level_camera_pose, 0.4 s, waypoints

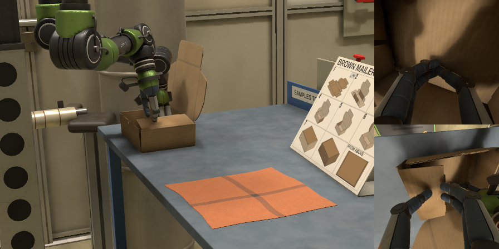R -121 430 1834, 5 94 35, -31 -31 90, 15, tips 0 -17 146, 12 15 147, -12 15 147. L -92 520 1940, 13 94 -32, -33 35 88, 0, tips 0 2 142, 12 -3 145, -12 -3 145. Base. Camera 536, -1 25 97, 100 4 0
R470608709505594535469469590015t500500500i500500500m500500500 L477630735513594468467535588000t500500500i500500500m500500500 B500500500

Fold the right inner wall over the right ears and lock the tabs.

R470607707520596521467486593033t500491500i500507500m500506500 L477631735512594468466534588001t500491495i500509496m500511495
